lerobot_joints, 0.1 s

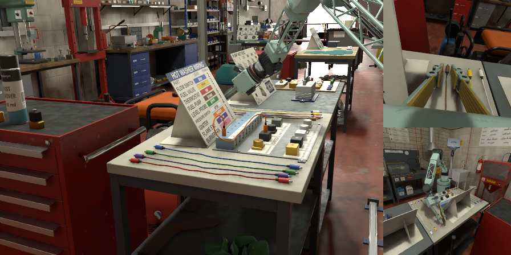R joints 50 54 83 84 37 -119, 876 -696 902, 78 0 -62, 0 -100 0, 26. Torso joints 46. Base. Camera 231 980 1315, 40 -87 -28, -91 -41 -3
{"j1.pos": 50.1, "j2.pos": 53.8, "j3.pos": 82.7, "j4.pos": 83.8, "j5.pos": 37.4, "j6.pos": -118.7, "grip.pos": 15, "t1.pos": 45.5, "forward.pos": 0.0, "left.pos": 0.0, "turn_left.pos": 0.0}

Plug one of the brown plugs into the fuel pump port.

{"j1.pos": 49.8, "j2.pos": 54.7, "j3.pos": 82.2, "j4.pos": 85.2, "j5.pos": 37.0, "j6.pos": -119.9, "grip.pos": 15, "t1.pos": 45.5, "forward.pos": 0.0, "left.pos": -0.2, "turn_left.pos": 0.0}
